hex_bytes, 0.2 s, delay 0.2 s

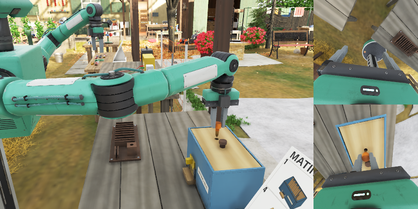R 208 361 769, 0 100 0, 99 0 12, 23. L -338 195 1426, 0 100 0, 54 0 -84, 110. Base. Camera 576, 0 35 94, 100 1 0

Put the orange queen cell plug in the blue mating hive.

8007FF884800800800D46800800800800800800000800800800
